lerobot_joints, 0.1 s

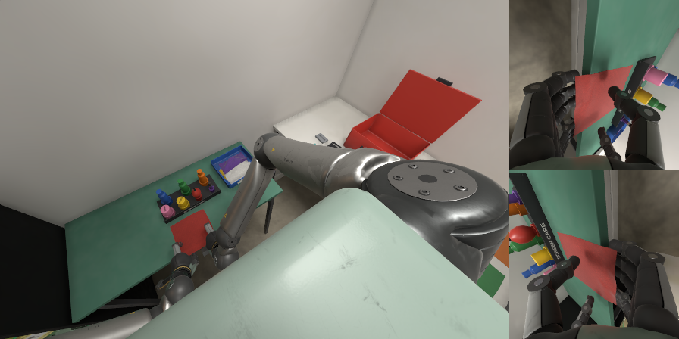R joints 61 9 -133 100 -21 -77 -22, 402 -6 19, 67 8 -74, -74 7 -67, 45, tips 0 -32 145, 23 30 147, 0 31 146, -23 33 147. L joints 44 33 -127 105 51 -64 -103, 398 110 16, 67 -7 -74, 75 7 66, 44, tips 0 31 145, 23 -30 147, 0 -30 147, -23 -30 147. Torso joints 874. Base. Camera 115 -39 810, 48 -32 -82, -55 -83 0
{"right_j1.pos": 61.4, "right_j2.pos": 8.6, "right_j3.pos": -133.4, "right_j4.pos": 100.0, "right_j5.pos": -20.6, "right_j6.pos": -76.5, "right_j7.pos": -21.9, "right_grip.pos": 36, "right_thumb_x.pos": 0.0, "right_thumb_y.pos": -31.5, "right_thumb_z.pos": 144.5, "right_index_x.pos": 23.0, "right_index_y.pos": 30.4, "right_index_z.pos": 146.6, "right_middle_x.pos": 0.0, "right_middle_y.pos": 31.3, "right_middle_z.pos": 146.5, "right_ring_x.pos": -23.0, "right_ring_y.pos": 32.6, "right_ring_z.pos": 146.7, "left_j1.pos": 43.6, "left_j2.pos": 33.4, "left_j3.pos": -126.8, "left_j4.pos": 105.1, "left_j5.pos": 50.5, "left_j6.pos": -63.7, "left_j7.pos": -102.8, "left_grip.pos": 35, "left_thumb_x.pos": 0.0, "left_thumb_y.pos": 31.2, "left_thumb_z.pos": 144.8, "left_index_x.pos": 23.0, "left_index_y.pos": -30.4, "left_index_z.pos": 146.6, "left_middle_x.pos": 0.0, "left_middle_y.pos": -30.3, "left_middle_z.pos": 146.6, "left_ring_x.pos": -23.0, "left_ring_y.pos": -30.1, "left_ring_z.pos": 146.7, "t1.pos": 874.3, "forward.pos": 0.0, "left.pos": 0.0, "turn_left.pos": 0.0}

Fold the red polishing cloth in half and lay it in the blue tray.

{"right_j1.pos": 60.9, "right_j2.pos": 8.6, "right_j3.pos": -133.5, "right_j4.pos": 100.7, "right_j5.pos": -20.7, "right_j6.pos": -77.6, "right_j7.pos": -21.8, "right_grip.pos": 30, "right_thumb_x.pos": 0.0, "right_thumb_y.pos": -28.3, "right_thumb_z.pos": 144.4, "right_index_x.pos": 23.0, "right_index_y.pos": 25.6, "right_index_z.pos": 146.6, "right_middle_x.pos": 0.0, "right_middle_y.pos": 26.4, "right_middle_z.pos": 146.5, "right_ring_x.pos": -23.0, "right_ring_y.pos": 27.1, "right_ring_z.pos": 146.7, "left_j1.pos": 42.5, "left_j2.pos": 33.3, "left_j3.pos": -126.7, "left_j4.pos": 105.4, "left_j5.pos": 53.5, "left_j6.pos": -63.7, "left_j7.pos": -105.7, "left_grip.pos": 28, "left_thumb_x.pos": 0.0, "left_thumb_y.pos": 26.1, "left_thumb_z.pos": 144.8, "left_index_x.pos": 23.0, "left_index_y.pos": -25.3, "left_index_z.pos": 146.6, "left_middle_x.pos": 0.0, "left_middle_y.pos": -25.3, "left_middle_z.pos": 146.6, "left_ring_x.pos": -23.0, "left_ring_y.pos": -25.1, "left_ring_z.pos": 146.7, "t1.pos": 874.3, "forward.pos": 0.0, "left.pos": -0.1, "turn_left.pos": 0.0}
